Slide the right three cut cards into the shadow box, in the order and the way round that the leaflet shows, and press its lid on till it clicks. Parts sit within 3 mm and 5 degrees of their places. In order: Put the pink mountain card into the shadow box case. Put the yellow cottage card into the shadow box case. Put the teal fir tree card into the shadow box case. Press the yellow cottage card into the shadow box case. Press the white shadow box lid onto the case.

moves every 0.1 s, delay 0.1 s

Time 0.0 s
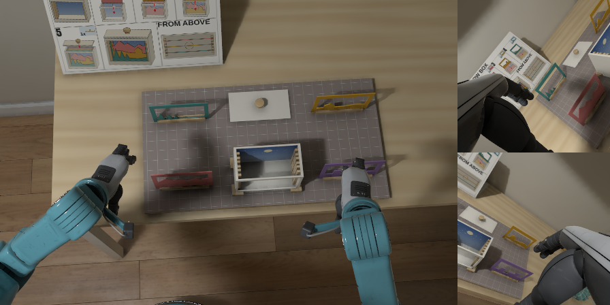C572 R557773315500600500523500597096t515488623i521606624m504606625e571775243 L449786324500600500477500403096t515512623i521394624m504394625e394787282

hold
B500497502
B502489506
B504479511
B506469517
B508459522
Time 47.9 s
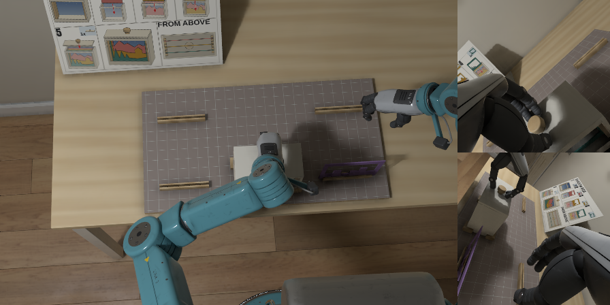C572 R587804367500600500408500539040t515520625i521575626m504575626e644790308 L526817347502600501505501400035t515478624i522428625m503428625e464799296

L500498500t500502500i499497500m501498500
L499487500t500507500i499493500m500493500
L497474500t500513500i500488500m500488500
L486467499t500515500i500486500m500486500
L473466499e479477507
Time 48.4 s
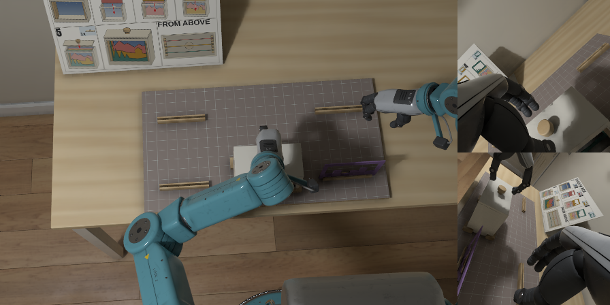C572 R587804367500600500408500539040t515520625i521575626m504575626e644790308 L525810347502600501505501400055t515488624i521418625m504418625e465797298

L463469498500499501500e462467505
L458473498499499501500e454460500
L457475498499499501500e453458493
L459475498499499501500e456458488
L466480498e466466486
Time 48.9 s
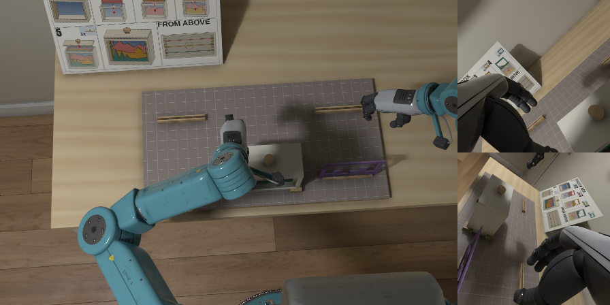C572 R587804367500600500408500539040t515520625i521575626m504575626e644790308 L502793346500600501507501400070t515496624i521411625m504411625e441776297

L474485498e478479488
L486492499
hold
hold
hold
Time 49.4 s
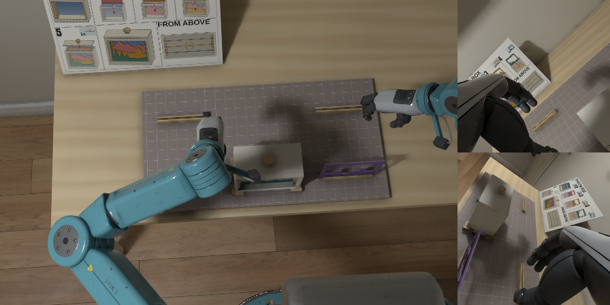C572 R587804367500600500408500539040t515520625i521575626m504575626e644790308 L496789345500600500507500400070t515496624i521411625m504411625e435771293

L500500500
hold
hold
hold
hold
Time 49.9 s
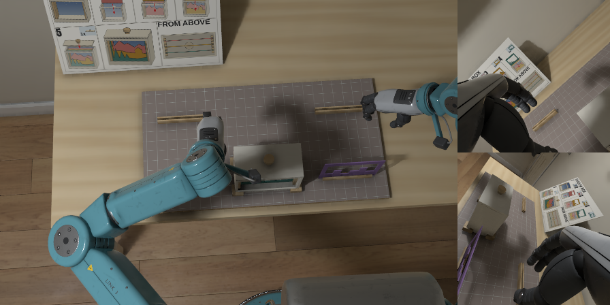C572 R587804367500600500408500539040t515520625i521575626m504575626e644790308 L495789345500600500507500400070t515496624i521411625m504411625e435771294

hold
hold
hold
hold
hold
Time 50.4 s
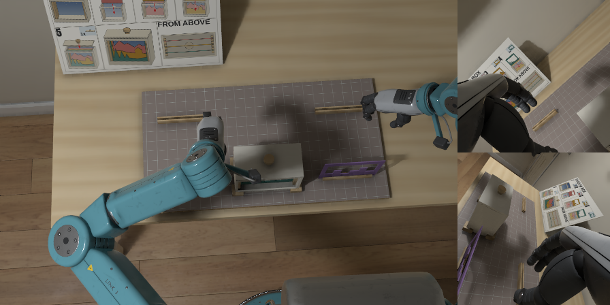C572 R587804367500600500408500539040t515520625i521575626m504575626e644790308 L495789345500600500507500400070t515496624i521411625m504411625e435771294

done
